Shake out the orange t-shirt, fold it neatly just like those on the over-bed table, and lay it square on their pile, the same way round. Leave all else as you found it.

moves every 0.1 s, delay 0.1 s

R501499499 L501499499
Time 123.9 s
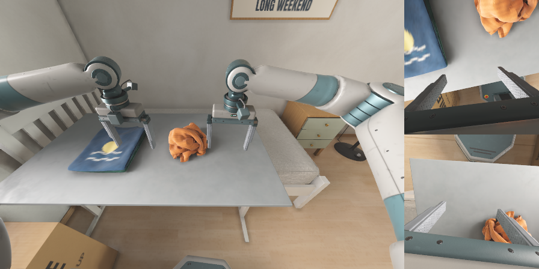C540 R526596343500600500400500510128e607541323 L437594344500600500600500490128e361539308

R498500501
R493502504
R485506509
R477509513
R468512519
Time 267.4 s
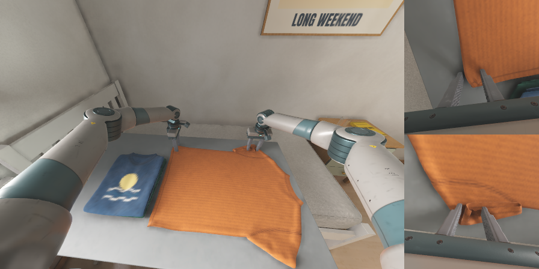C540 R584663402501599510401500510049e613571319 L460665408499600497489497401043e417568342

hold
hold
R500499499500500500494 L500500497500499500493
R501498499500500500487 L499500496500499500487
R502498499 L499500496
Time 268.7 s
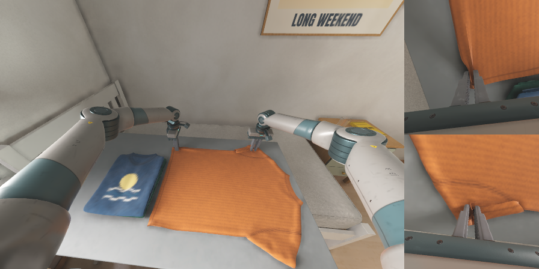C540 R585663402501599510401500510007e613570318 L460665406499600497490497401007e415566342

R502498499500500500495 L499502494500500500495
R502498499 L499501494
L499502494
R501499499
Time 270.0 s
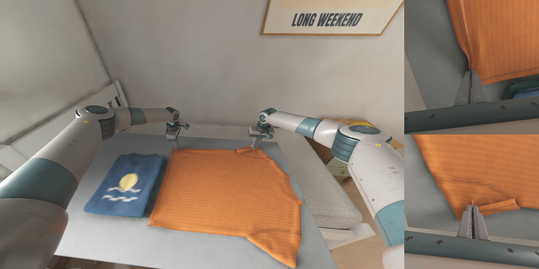C540 R585658403501599512401500513003e614568318 L459664403499600497489497401004e412565341

R490456503503508500500 L500483493503500499500
R489452499503509501500 L500481491504500499500
R488450495503510501500e506472498 L499481489505500499500
R487452489502510502500 L499482487505500499500
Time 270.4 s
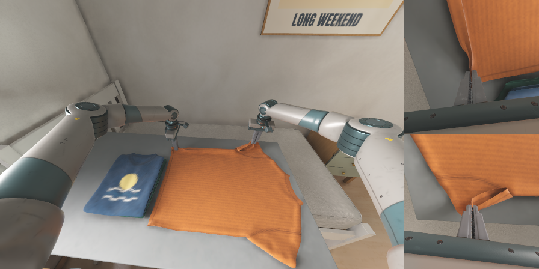C540 R582645404502599515402499521003e617561318 L459659401500600502489502401004e407561340

R487454483502510502500 L498483486506500499500
R488460480501509502500 L498485485505500499500e484485495
R490465480501508501500 L498487487505500500500e486487495
R493473482501506501500 L499490488504500500500
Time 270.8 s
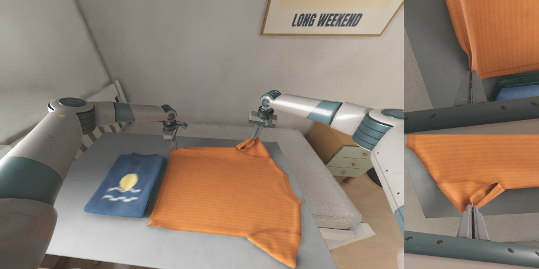C540 R578632399502599517405496531003e621553315 L459654397501600508489508401004e400555338

R494480486500505501500 L499492491503500500500
R497488490
L500497496
R499497497500501500500
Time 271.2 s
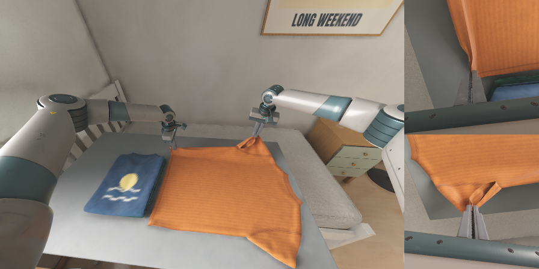C540 R577627395502599517406496535003e623550314 L459653395501599510489510401004e398553337

R500499499
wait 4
R499497494 L500498498501500500500
R498494488500502500500 L499498496502500500500
R497490480501503500500 L499497492504500500500
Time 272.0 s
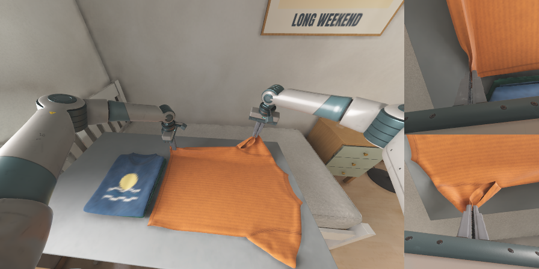C540 R577627395502599517407496536003e624550313 L459653395501599510489510401004e397553336

R495487472500504501500e512490490 L498496489505500499500
R494486463500506501500 L499496486506500499500
R493486456500507502500 L499496484507500499500
R492489450499508502500 L498497483507500499500
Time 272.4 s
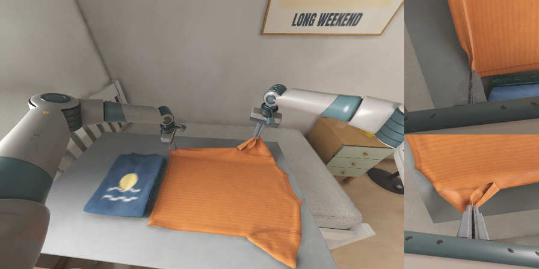C540 R575623387502598518409495540003e629546308 L458651392501599516490516402004e393552334

R492493447499508502500 L498497482508500499500e487495493
R492498446499508502500 L498499483508500499500
R493503446499508501500 L499500483508500499500
R493508446499508501500 L499501484508500499500
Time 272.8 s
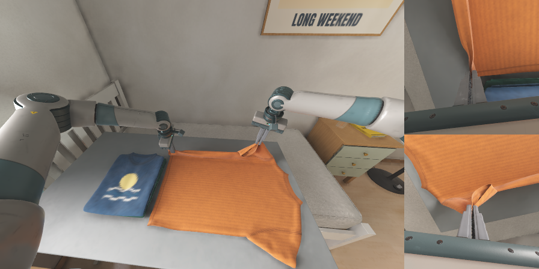C540 R573621371502598518412493548003e636545302 L458651387502597524490524404004e388550332

R494512447499507501500 L499502484508500499500
R494515448500507502500e514506485 L498503484509500499500
R494518449500507502500 L498504484509500499500
R494521451500507502500 L498505485509500499500
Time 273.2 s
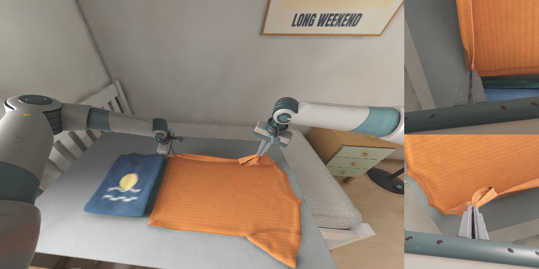C540 R571625355502598518417492555003e641547297 L457652383503594533490533406004e384552329

R494525452499507502500 L499506486509500499500
R495530456499507501500 L499508487509500499500
R495534459499507501500 L499508488509500499500
R496538463500506501500 L499509488509500499500e495514496
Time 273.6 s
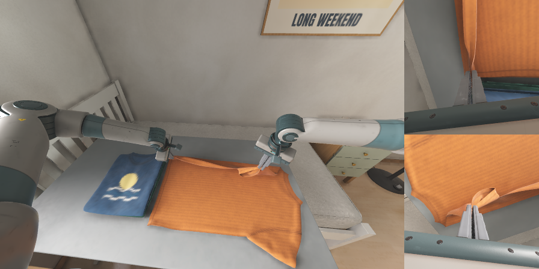C540 R569633341502598517421491561003e644552294 L457654379504591542490542410004e381556327

R496541467500506501500 L499510489509500499500
R497545472500505501500 L499510490509500499500
R497546476500505501500e499529499 L499511491509500499500
R498544481500504501500e498527499 L500510493508500499500
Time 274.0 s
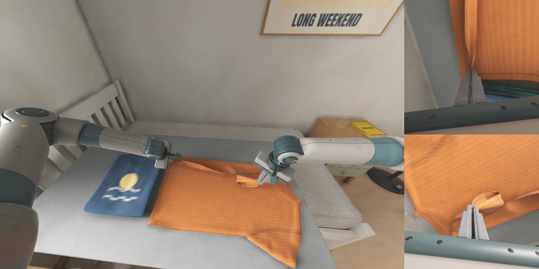C540 R568648330502599517426490566003e645561293 L456658375505586551491551415004e379561326

R498538485 L500509495507500499500
R499531490500502501500 L500506496505500499500
R499523493 L500505497504500499500
R500515496
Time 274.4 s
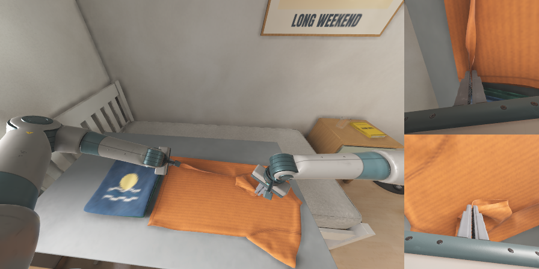C540 R567659327502599517427490568003e644568293 L456661374506583556492556418004e378566325

hold
L500500499
hold
hold
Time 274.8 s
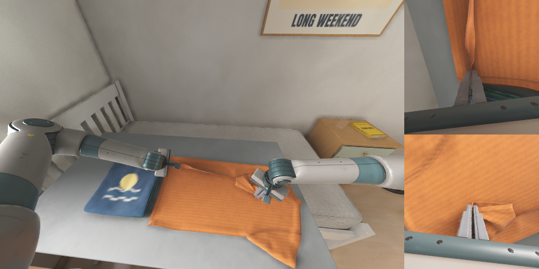C540 R567662326502599517428490568003e644570293 L456662374506582557492558419004e378567325

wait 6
R501499499501501500510 L500499499497500501510
R502500499501501500517 L499500498495500501506
L500500497493500501500
R502501499500500500510 L500500496492500501503
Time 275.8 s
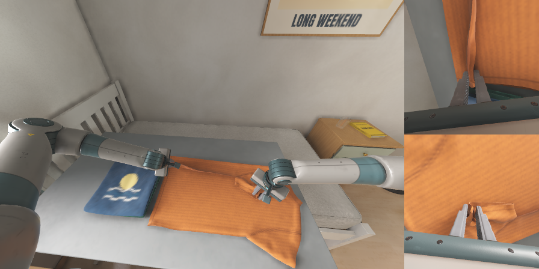C540 R568662326502598517428489569020e644570292 L456662374506583555491555417010e379565325

R502501499 L500500496491500501500
R502501499500500500503 L499500497491500501505
R502499499 L499500495489500501500
R501497499500500500504 L499501493487500501506
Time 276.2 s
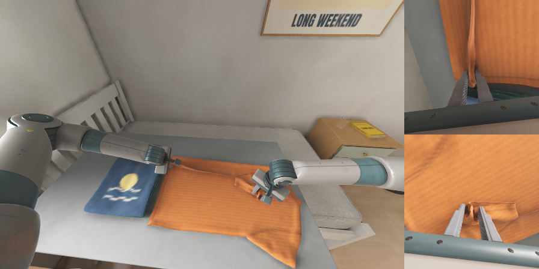C540 R568663326502599517428489569033e645570291 L456662373505588547491547412019e380562326

R501495499 L499500492485500501500
R500492499500500500503 L499501490484500502504
R500490499 L499500488483500502500
R500487498500499500500 L499500486483500502504e513487509
